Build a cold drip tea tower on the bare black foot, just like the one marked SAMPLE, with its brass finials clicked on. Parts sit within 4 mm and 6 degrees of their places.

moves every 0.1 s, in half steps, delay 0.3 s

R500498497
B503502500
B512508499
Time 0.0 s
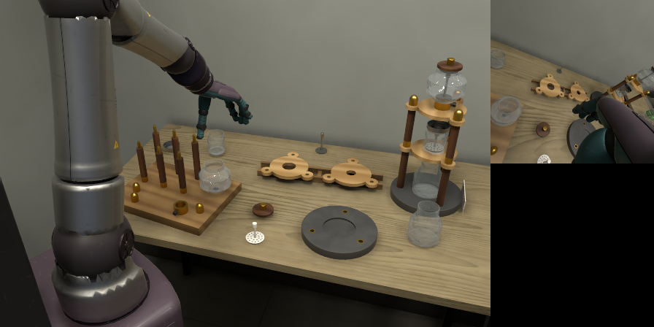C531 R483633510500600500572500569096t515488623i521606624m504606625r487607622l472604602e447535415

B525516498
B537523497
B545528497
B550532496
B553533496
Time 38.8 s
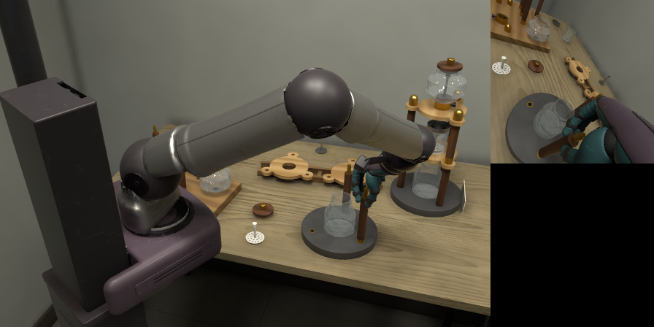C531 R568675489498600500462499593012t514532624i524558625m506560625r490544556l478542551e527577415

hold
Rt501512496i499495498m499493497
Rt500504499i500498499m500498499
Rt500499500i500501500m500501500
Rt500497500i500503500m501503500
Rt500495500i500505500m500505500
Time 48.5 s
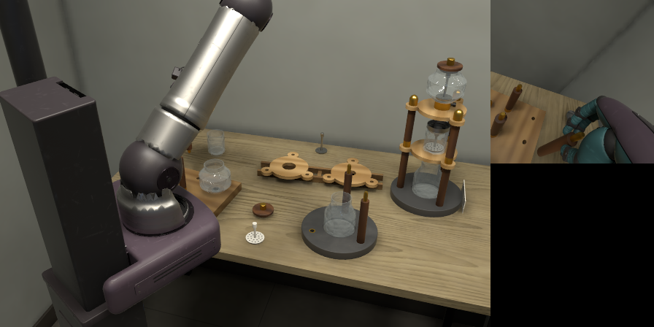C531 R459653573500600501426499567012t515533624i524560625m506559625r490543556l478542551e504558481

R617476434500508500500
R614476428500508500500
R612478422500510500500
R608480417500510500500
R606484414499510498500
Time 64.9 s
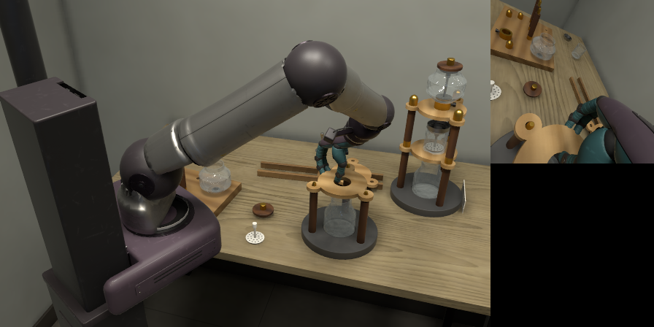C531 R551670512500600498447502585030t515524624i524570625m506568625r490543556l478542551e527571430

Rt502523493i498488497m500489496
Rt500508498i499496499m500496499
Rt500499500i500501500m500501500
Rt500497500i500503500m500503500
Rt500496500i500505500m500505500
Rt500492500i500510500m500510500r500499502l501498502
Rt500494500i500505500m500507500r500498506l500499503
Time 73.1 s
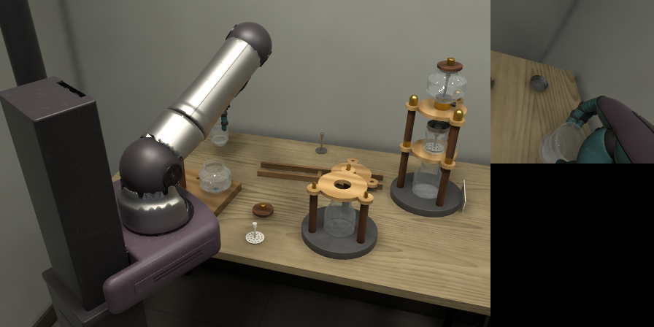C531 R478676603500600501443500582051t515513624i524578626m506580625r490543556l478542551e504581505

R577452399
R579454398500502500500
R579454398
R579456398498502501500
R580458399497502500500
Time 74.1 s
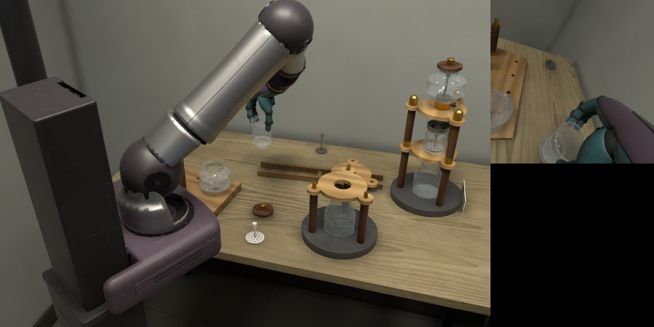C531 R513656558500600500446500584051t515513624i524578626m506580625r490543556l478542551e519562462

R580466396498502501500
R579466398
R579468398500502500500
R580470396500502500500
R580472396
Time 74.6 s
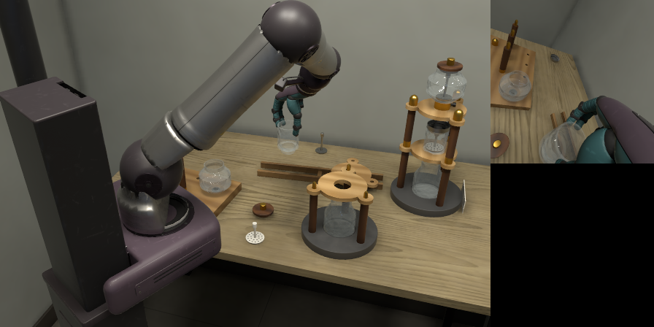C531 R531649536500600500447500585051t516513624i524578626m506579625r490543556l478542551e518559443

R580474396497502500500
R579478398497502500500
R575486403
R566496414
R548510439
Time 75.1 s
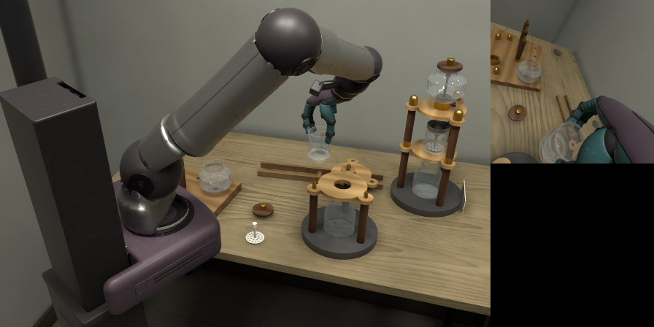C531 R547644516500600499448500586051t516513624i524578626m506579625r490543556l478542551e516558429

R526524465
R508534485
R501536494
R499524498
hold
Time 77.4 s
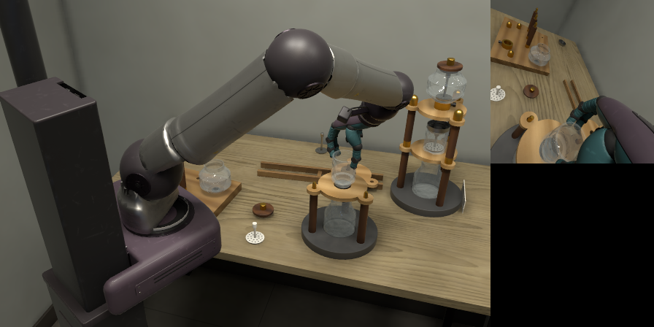C531 R556653503500600499449501586051t515513624i524578626m506580625r490543556l478542551e520564423

R497512500
hold
hold
R499500498t501514499i500493499m500493499
Rt500505500i500498500m500498500
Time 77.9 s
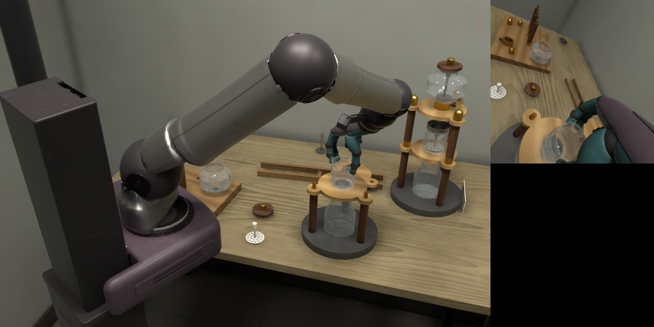C531 R556657503500600500449501586051t515513624i524578626m506579625r490543556l478542551e521565423

Rt500499500i500501500m500501500
Rt500497500i500504500m500503500
Rt500495500i500505500m500505500
Rt500492500i500509500m500509500r500499504l501498502
Rt500495500m500506500l500499503
Rt500498500r500498507l501498506
R497494500i500501500r500499504l500499504
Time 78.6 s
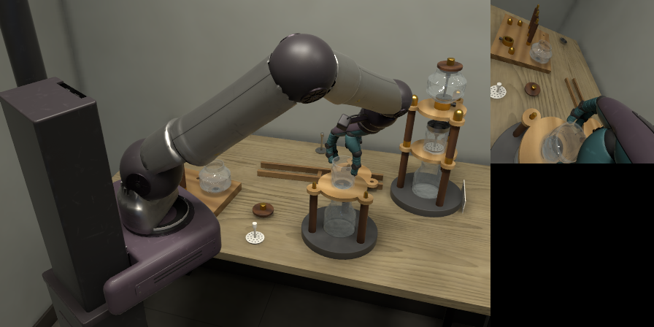C531 R557657503500600499449501586063t515507624i524585626m506586625r490542556l478541551e521565423

R497472500t500501500l500500502
R496450498t500507500i500495500m500494500r500500504l501500503
R487438497503498500500t500512500i500489500m500488500
R472444497t500512500i500489500m500488500
R441468495503500503500t500511500i500488500m500488500
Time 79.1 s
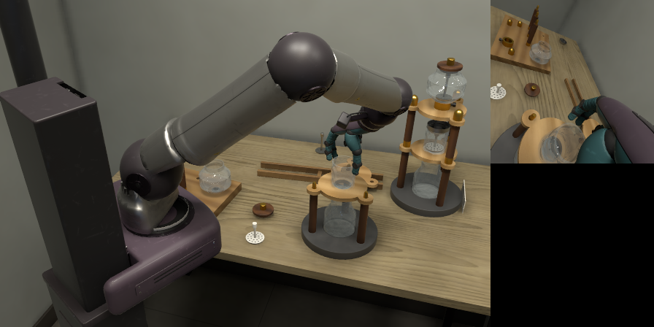C531 R556653503500600500449501586066t515506624i524587626m506587625r490540563l478540557e520564423

R411494493503500503500t500510500i500488500m500489500
R389524491505500503500t500508500i499494500m500495500
R380542491507500505500t500503500i499496500m500496500
R382556489507500505500t500499500m500499500
R384564490507500505500t500504499i500495499m500496499r500500499
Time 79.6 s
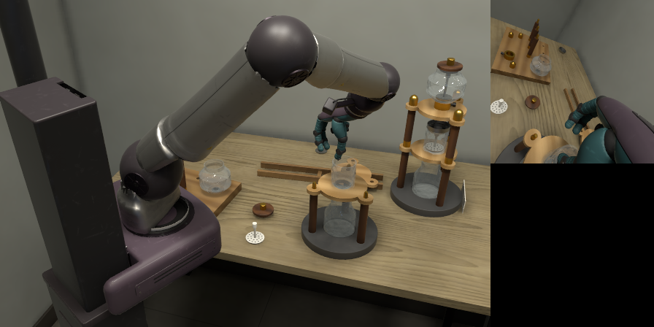C531 R543648503499600502449498586030t515524625i524569626m506569626r490540566l479539559e512557419

R390572490508498504500t500501500i500499500m500499500r500499500
R394578492509498505500t501506499i500497499m500497499r500500499
R401586491509498505500t500500501i500501500m500501500r500500501
R410594492507500505500
R424602493505500503500t500498500
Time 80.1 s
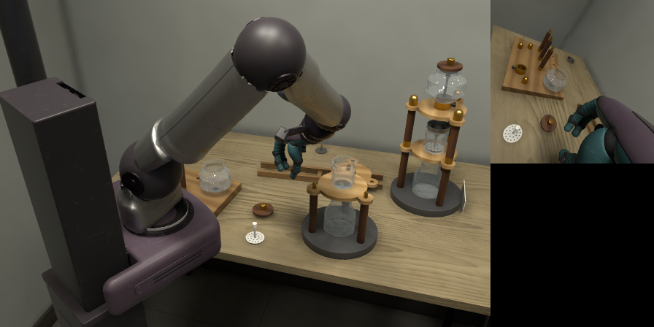C531 R519662501496600507448492585024t515527624i523566625m506566625r490540566l479539559e510558413

R439606496505500503500
R461594496
R479574497
R493542498
R497518500
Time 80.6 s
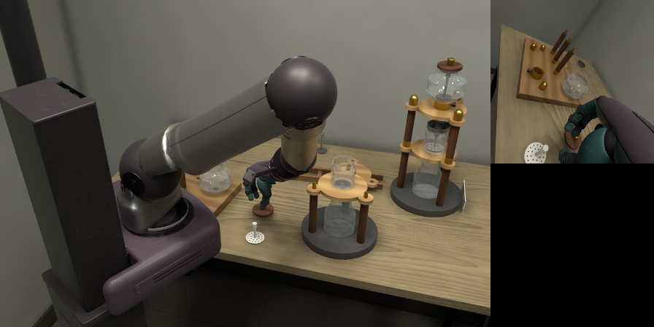C531 R503686500492599512449486585026t515526624i523567625m506567625r490540567l479539559e523574411

hold
hold
hold
R499518498
R500536500
R500548500
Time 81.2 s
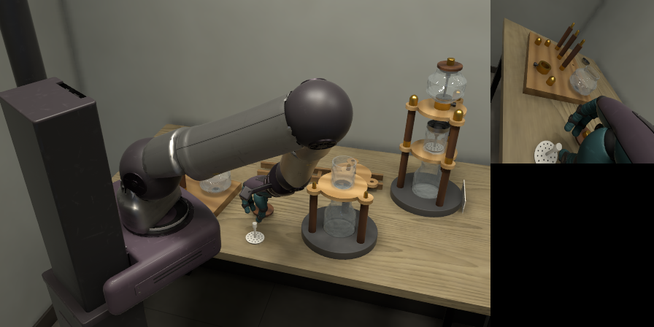C531 R502689500493599512449486585026t515526624i523567625m506567625r490540567l479539559e526579411

R500544500
R497530500
hold
hold
Rt500504500i500496500m500495500
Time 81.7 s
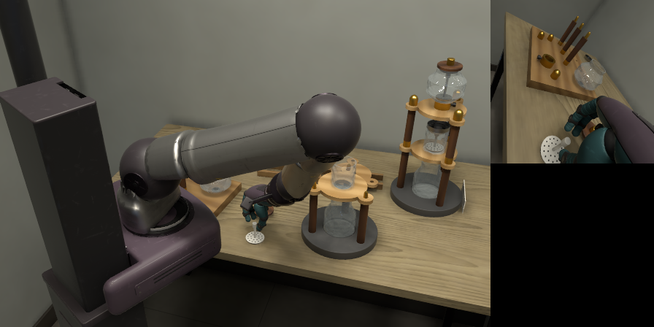C531 R502698500492599512449486585026t515526624i523567625m506567625r490540567l479539559e531586413

hold
Rt500504500i500495500m500495500
Rt500504500i500495500m500495500
Ri500495500m500495500
Rt500503500i500495500m500495500
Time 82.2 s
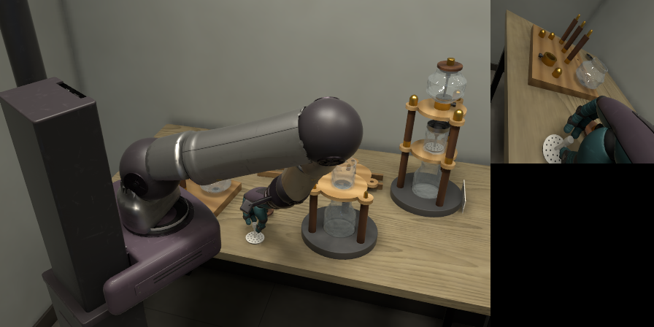C531 R502698500492599512449486585016t515530624i523562625m506562625r490540567l479539559e531587413

Rt500503500i500495500m500495500
Rt500504500i500495500m500495500
Ri500495500m500495500
Rt500501499i500499499m500499499r500500499
R499500498t500506498i499498498m500498498r500500498l500500499
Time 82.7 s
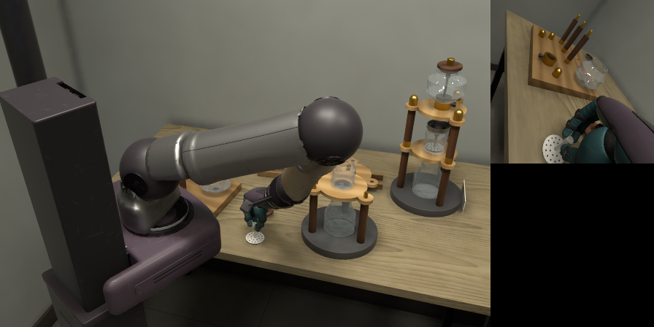C531 R502698500492599512449486585006t515534624i524555626m506555626r490540567l479539559e531587413

Rt500508498r500500497l500500497
R499498498i499497499m500497499r500500497
R499484498t500506498r500500497l501500497
R499470498i499496499m499496498r500500497
R499460498r500500497l500501498
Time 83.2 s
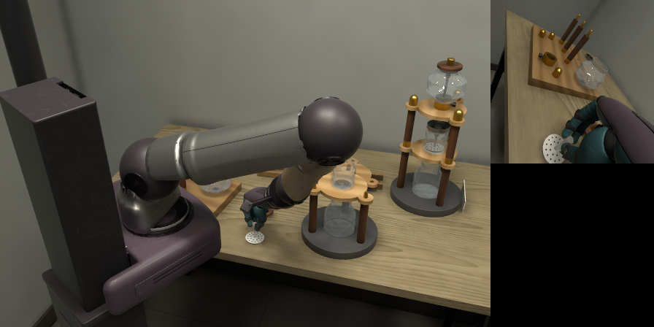C531 R502698500492599512449486585004t515536624i524555625m507555625r490540564l479539557e531587413

R497458500r500500497l500500498
R497470500
Rr500501498l500501498
hold
hold
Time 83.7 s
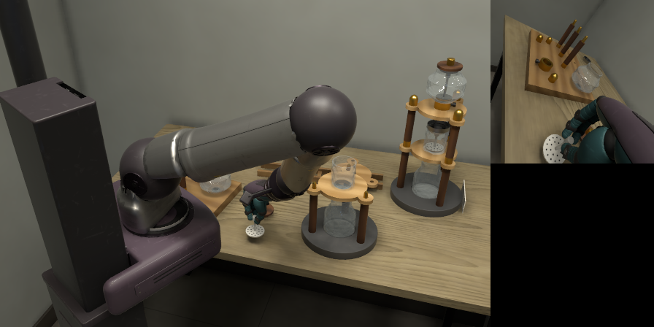C531 R502691500493599512449486585004t515535624i523554625m506554625r490540559l479540554e527580412

R503474500r500501499
R507448499
R518414500
R531398500
R547388503
R555388504498500501500
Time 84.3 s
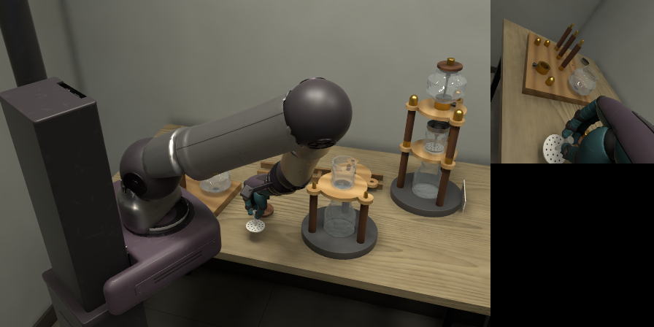C531 R504683500493599512449486585004t515535624i523554625m506554625r490542558l478541552e523574410

R564390504e441438505
R569394505497500500500e450446508
R575396505e461458512
R579398504
R585402505
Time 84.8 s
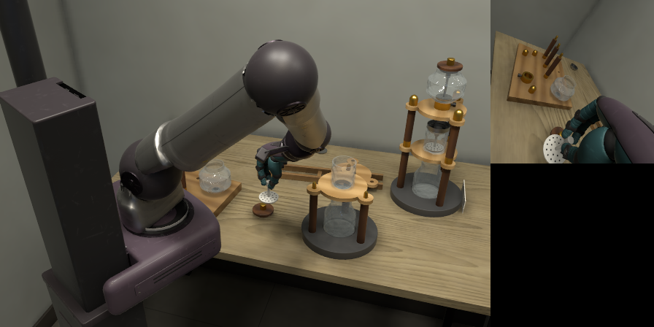C531 R516660501493599511449487585004t515535624i523554625m506554625r490542558l478541552e509559409

R588408505498500501500
R590414505
R596420506
R599430506m500498500r500501500
R600446505497500500500
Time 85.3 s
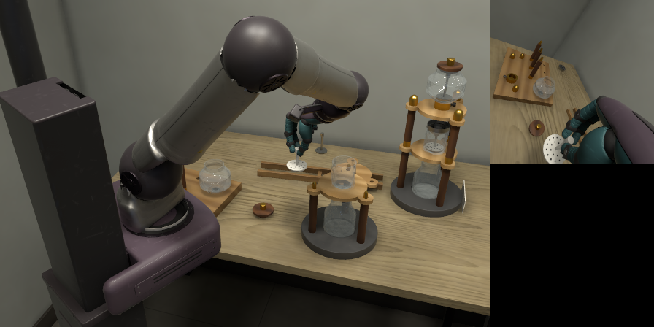C531 R532641502493599510449487585004t515535624i523554625m506554625r490542558l478541552e506555412

R585480505
R566514505
R538538502
R518546500
R504546499
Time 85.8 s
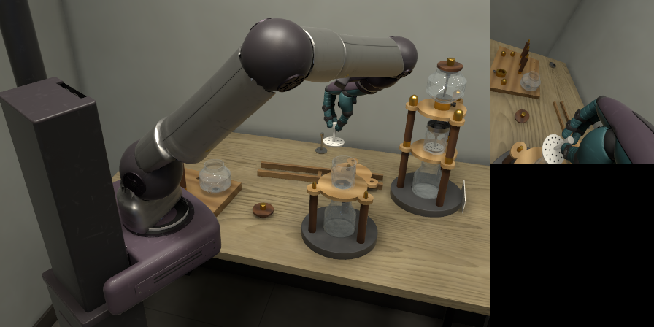C531 R553630503492599509448488585004t515535624i523555625m506554626r490542558l478541552e515560418

R499540498
R497526500
Rm500497498
hold
hold
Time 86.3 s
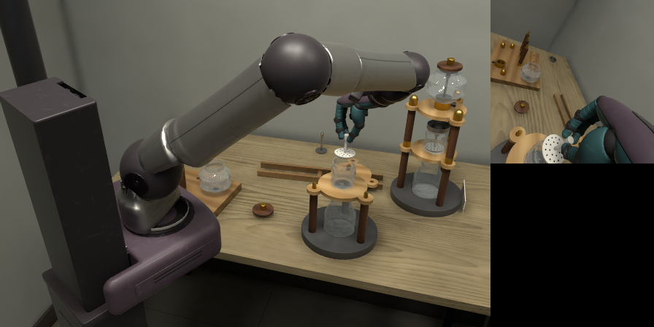C531 R557639503492599509448489585004t515535624i523555625m506554626r490542558l478541552e519564418

R497506500503502497500
R496514498506502495500
R497520497506500495500
R499522498
R497524500
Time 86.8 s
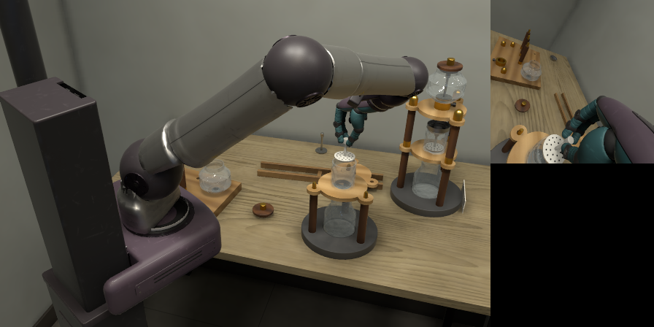C531 R557641503493599509449488585004t515535624i523555625m506554625r490542558l478541552e519565417

R498530501
R497538500
R497546500
R497546500
R497540500
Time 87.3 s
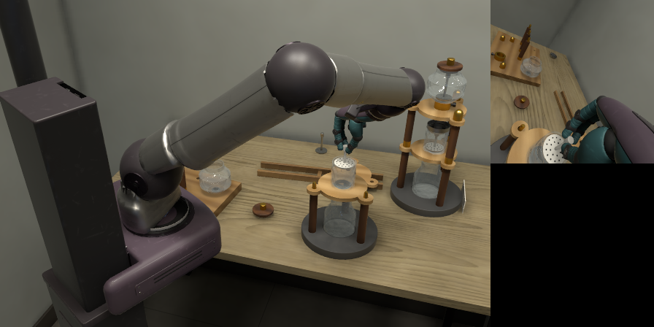C531 R557646503495599512448487585004t515535624i523555625m506554625r490542558l478541552e521568416

R499526498
hold
hold
hold
R497498500t500504499i500497499m500498499
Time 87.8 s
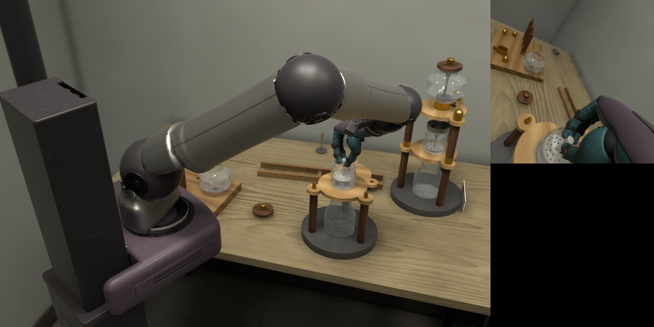C531 R557655503495599512448487585004t515535624i523555625m506554625r490542558l478541552e523571416

Rt500501500i500499500m500499500
Rt500499500i500501500m500501500
Rt500497500i500503500m500503500
hold
Ri500502500
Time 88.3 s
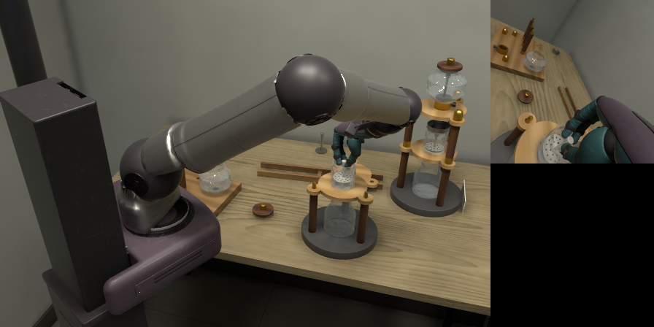C531 R557655503495599512448487585006t515534624i524555625m506555625r490542558l478541552e523571416

R499494498i500503500m500503500r500500501l500500501
R499470498m500503500
R496444501t500495500i500507500m500508500r500499502
R485424510t500483500i500518500m500519500r500498503l500500502
R471424524t500472500i500527500m500525500r500498504l501497503
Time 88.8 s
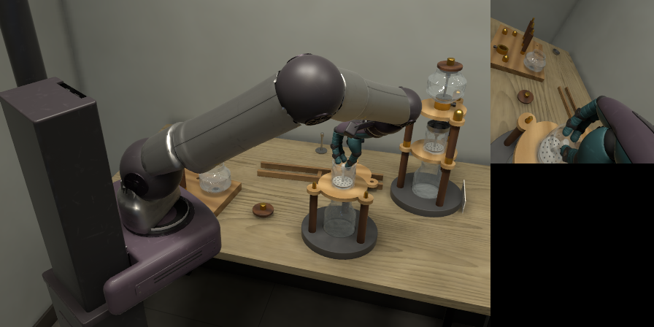C531 R557654503495599512448487585012t515532624i524559625m506559625r490542558l478541553e523571416

R443438550t500474500i500527500m500526500r500498503l501498503
R422458573t500484500r500499503l500499504
R404478588499498498500
R401492593r500500502l500500502
R398502593499496498500m500501500
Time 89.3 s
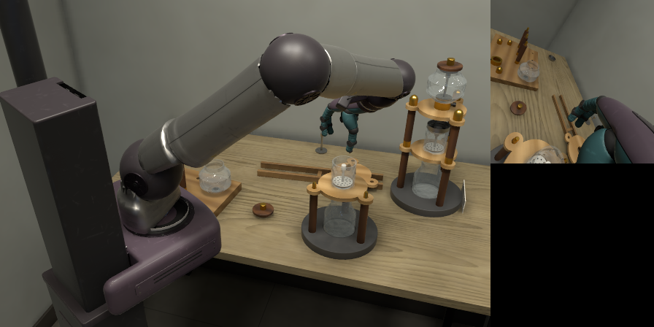C531 R547639513495599511448488585076t515501624i524593626m506592625r490539564l478539558e517562419

R398510593497498500500r500501501l501500501
R398516593497498500500
R399520595499498498500r500501501
R399522592499496498500
R401524590
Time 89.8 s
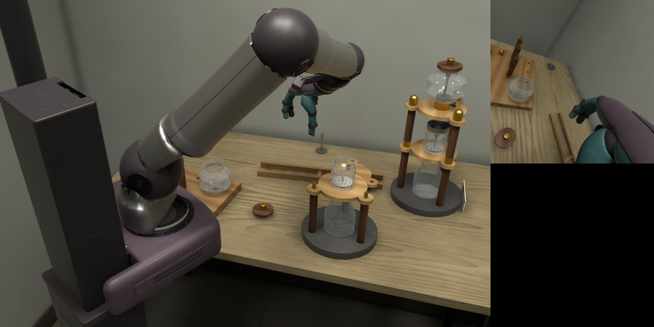C531 R528641531496599509447490584078t515500624i524593625m506593625r490540565l479539560e515557431

R401526590499498498500
R401528590499498498500
R401530590499498498500
R403532589497498497500
R403534589497496497500
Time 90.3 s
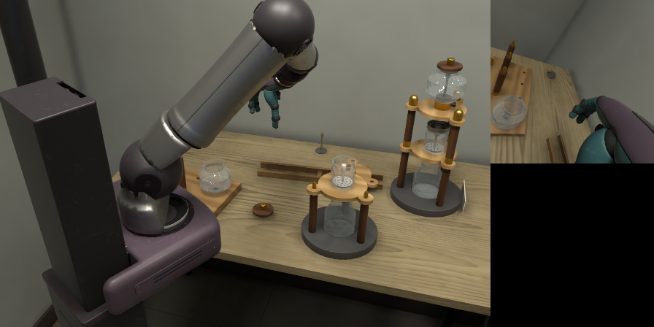C531 R506646551496600507445492583078t515500624i524593625m506593625r491540566l479539560e515556449

R403536589
R403538589
R404538588499498498500
R404540588499498498500
R404542588497496497500
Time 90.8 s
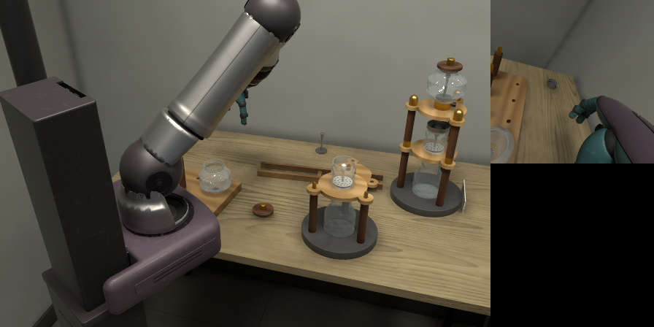C531 R485654571497600505443495582078t515500624i524593625m506593625r491540566l479539560e511559472

R406544587
R406546584
R409548584499498498500
R409550584
R409554584499498498500
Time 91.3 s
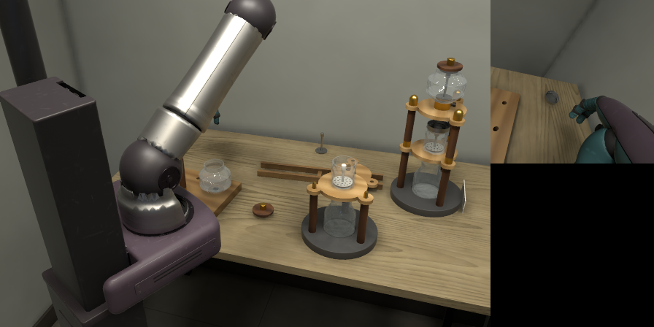C531 R463665593498600502441497581078t515500624i524593625m506593625r491540566l479539560e500567496

R409558581500498497500
R412562579500498497500
R416568578
R422576573500498500500
R432584562
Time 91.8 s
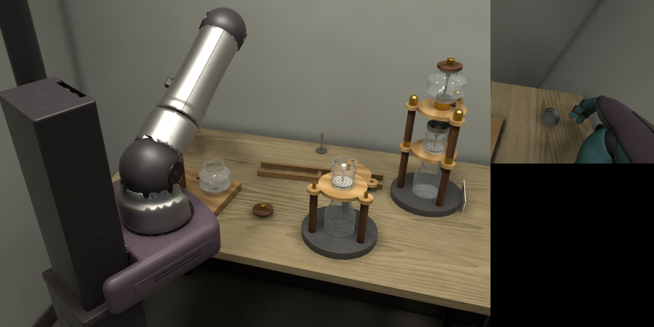C531 R445677610500600500440499580078t515500624i524593625m506593625r491540566l479539560e485581515

R454580541
R477568522502500499500
R495542507
hold
hold
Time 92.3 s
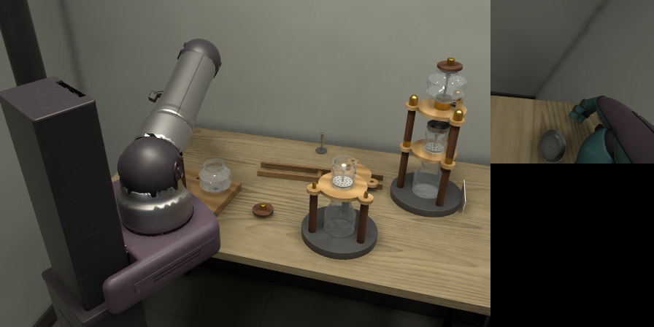C531 R432694622500600500439500579078t515500624i524593625m506593625r491540566l479539560e472601526

hold
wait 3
R502496496
hold
hold
hold
